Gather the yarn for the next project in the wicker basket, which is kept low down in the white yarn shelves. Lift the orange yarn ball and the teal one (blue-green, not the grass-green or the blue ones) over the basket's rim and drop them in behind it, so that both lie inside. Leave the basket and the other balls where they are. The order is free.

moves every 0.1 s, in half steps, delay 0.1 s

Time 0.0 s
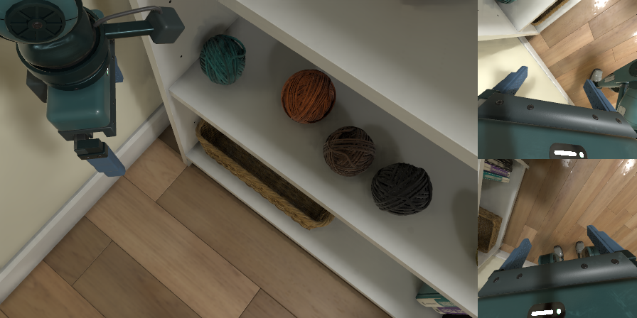C570 R565598171500600500511500401110e540560102 L468607300500600501512501401110e406522269

hold
L504502501500498498500
L513504504499494496500
L528508507501486492500
L543512510501480486500
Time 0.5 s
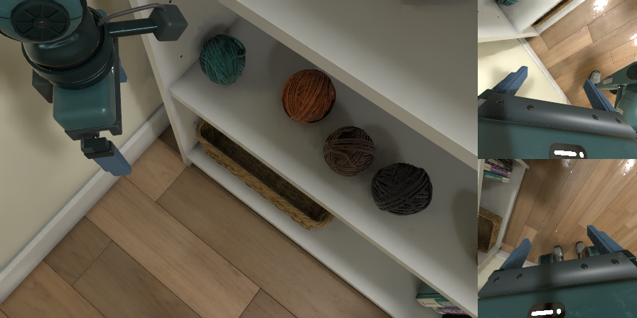C570 R565598171500600500511500401110e540560102 L470608301502600501516500401110e407523270

L551516513503476483500
L556520514505472483500
L558520516505470481500
L558518516507470480500
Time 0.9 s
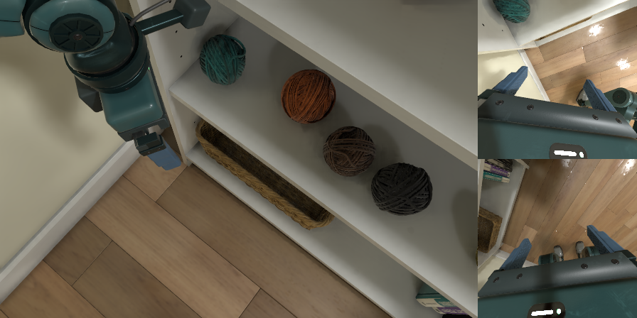C570 R565598171500600500511500401110e540560102 L482612303514599505535499406110e410526274

L558516516507472482500
L558516516507472480497
L558518518509472480500
L556518518509472482500
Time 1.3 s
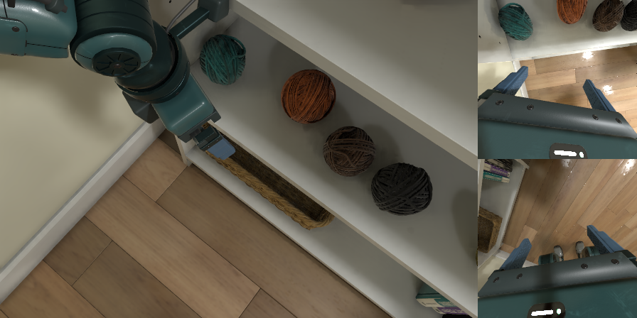C570 R565598171500600500511500401110e540560102 L495616307527595514555497416107e416529278

L558518518509472484500
L556516518511472484500
L556516518511470484500
L557516520511470484500
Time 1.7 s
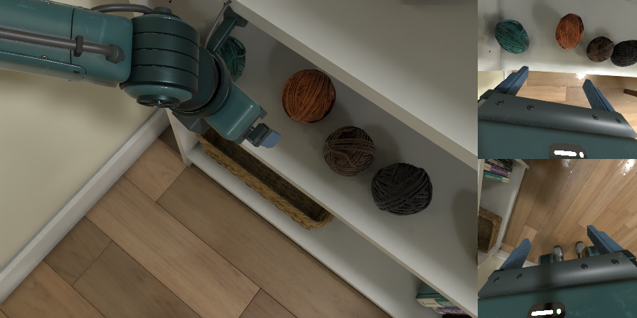C570 R565598171500600500511500401110e540560102 L508619311534590528571495430107e423534282

L555516520513472483500
L554518518513472483500
L550516517514474485500
L543512514512476488500
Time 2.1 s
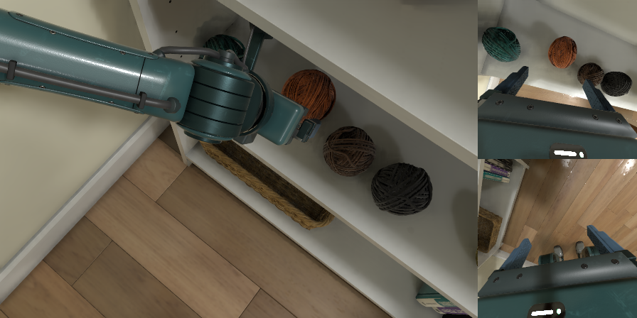C570 R565598171500600500511500401110e540560102 L520623315537582544584491446107e432542287

L533508512508482490500
L520506509505490495500
L509502504504494497497
hold
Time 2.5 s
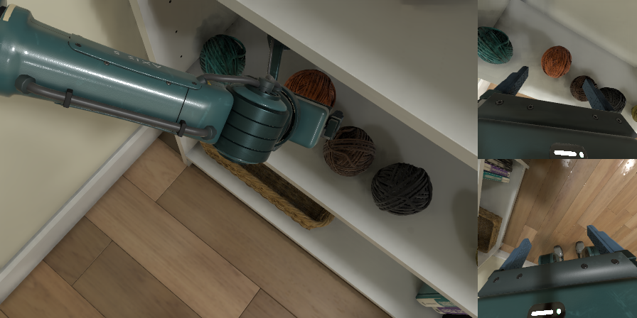C570 R565598171500600500511500401110e540560102 L526625318536577553589489456106e440548288

hold
L500500500
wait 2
L503510506
L506522513
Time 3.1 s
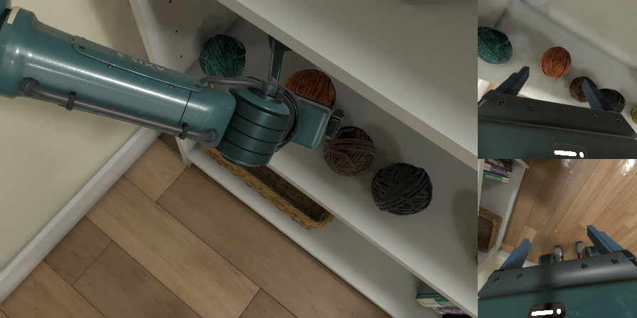C570 R565598171500600500511500401110e540560102 L526625318536576554589489456104e440548288

L512538520
L517546527
L518548531
L518544529
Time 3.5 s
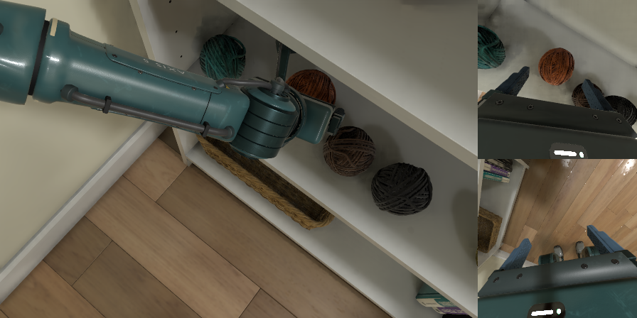C570 R565598171500600500511500401110e540560102 L529632322536577553589489456104e445553289

L519540527
L517538527500500500491
L512530520
L508518513
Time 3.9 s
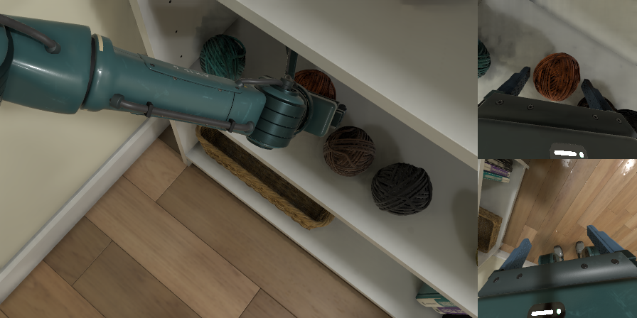C570 R565598171500600500511500401110e540560102 L533643330536577553589489456096e452559288

hold
hold
L500500500500500500464
hold
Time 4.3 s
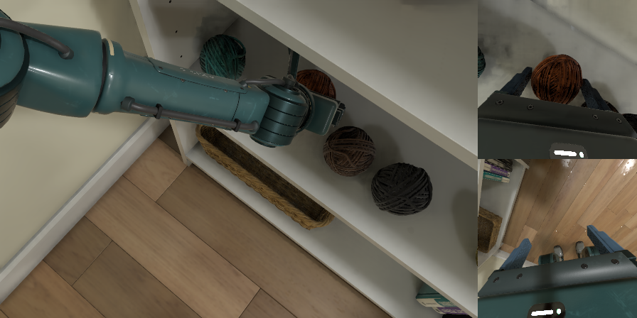C570 R565598171500600500511500401110e540560102 L534644330536577553589489456091e454561288

hold
hold
hold
hold
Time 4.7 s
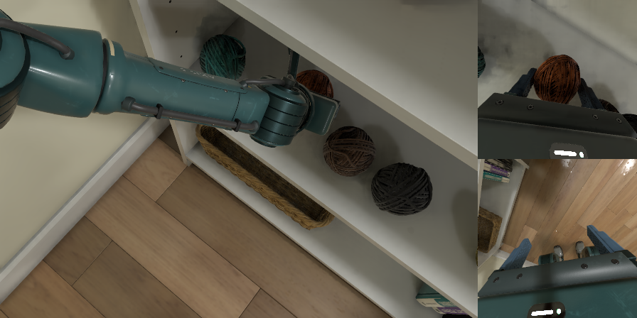C570 R565598171500600500511500401110e540560102 L534645331536577553589489456076e454561288

hold
hold
hold
L497486494
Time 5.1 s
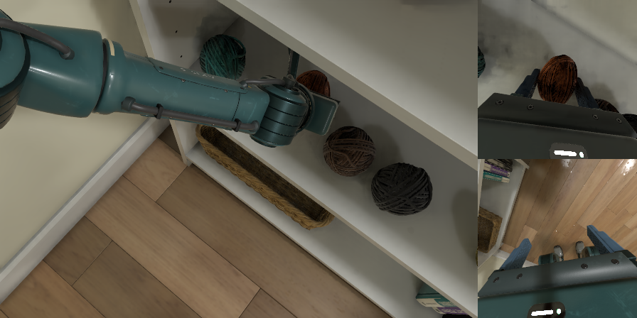C570 R565598171500600500511500401110e540560102 L534644331536577553589489456065e454561288

L491470485
L478454469502498500500
L465448454504496499500
L448462438508492497496
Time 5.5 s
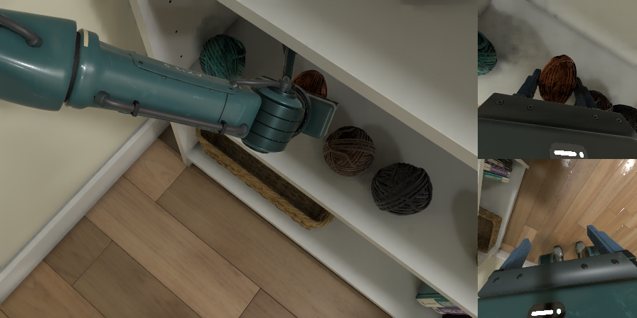C570 R565598171500600500511500401110e540560102 L531637325535576554590489457062e449557289

L436484427509488496500
L430496419510486498500
L430502419512486498500
L432516421514486497500
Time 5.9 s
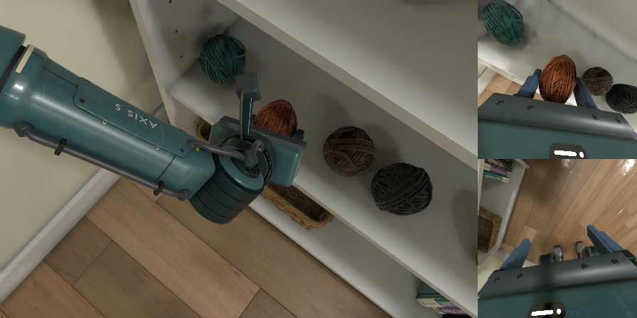C570 R565598171500600500511500401110e540560102 L517633309532571563593489464061e441550288

L439534426514488499500
L458564439512492500500
L480588459510496500500
L495602474509500502500e561578491
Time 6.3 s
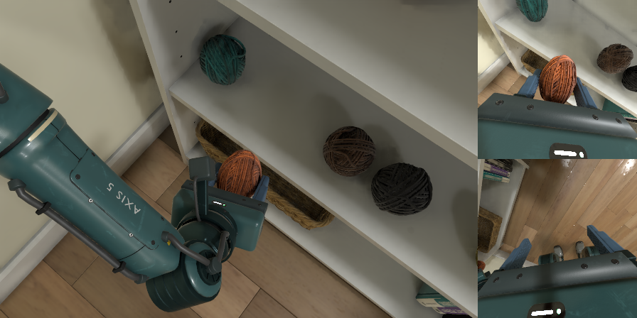C570 R565598171500600500511500401110e540560102 L506643295529564572595491470061e445555289

L505604485508504501500e562574484
L515604491508506501500
L513606495507506503500
L524598508504510501500
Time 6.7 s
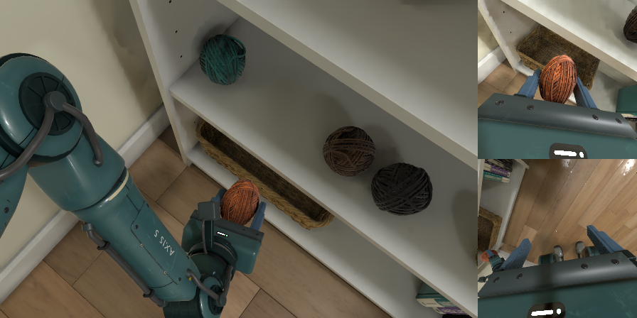C570 R565598171500600500511500401110e540560102 L508667292530559575594494467061e458573285

L537584526504514501500
L551560545505518503500
L560536560503522504500
L566516571500524502500e522500496
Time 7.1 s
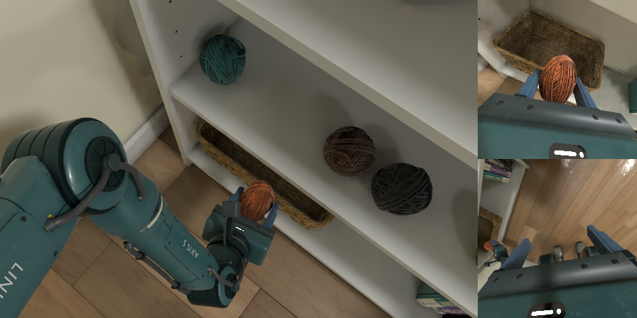C570 R565598171500600500511500401110e540560102 L517683299538556573590497456061e465586278

L566506571501524504500
L564504572501522504500
L557512565498520502500
L547526554500514500500
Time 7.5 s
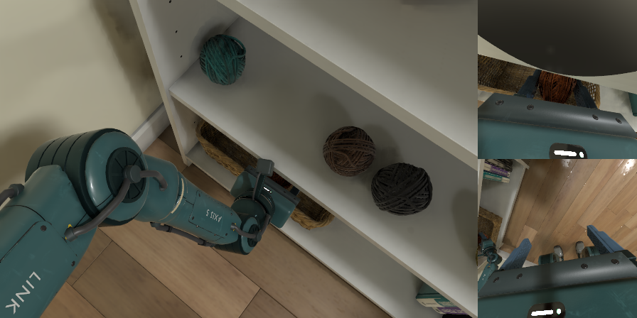C570 R565598171500600500511500401110e540561102 L532686315549557566581500441061e470588276

L534538540500508500500
L521534525
L511524514500500500538
hold
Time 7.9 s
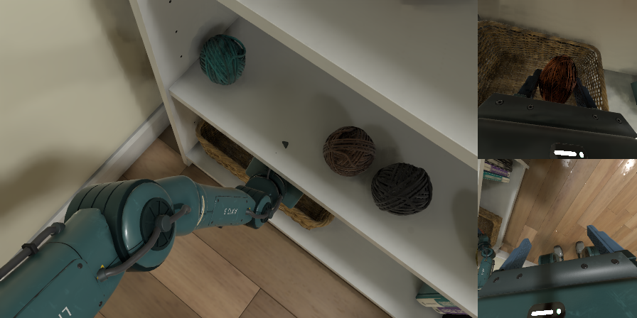C570 R565598171500600500511500401110e540561102 L539693323552557564577500437061e476597267

L500504500
hold
hold
hold
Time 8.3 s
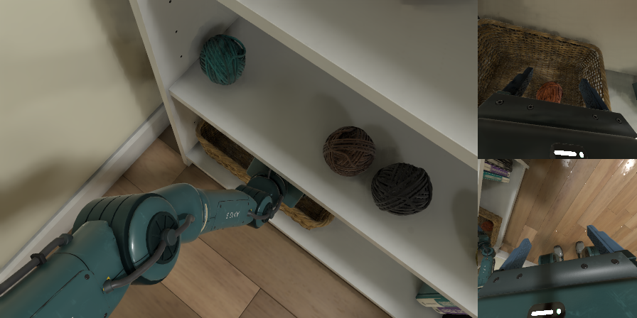C570 R565598171500600500511500401110e540561102 L539694323552557564577500437095e477600265

L500500500
hold
hold
hold
L492494489500500500503
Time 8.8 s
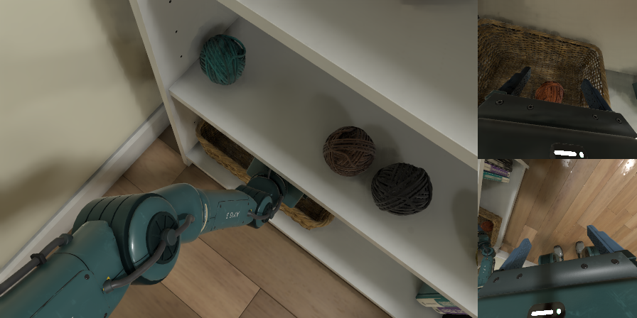C570 R565598171500600500511500401110e540561102 L539694323552557564577500437099e477600265

L481486477500500500510
L467476463500496500500e476454545
L455470445500494500500e472448546
L441474434500486500500
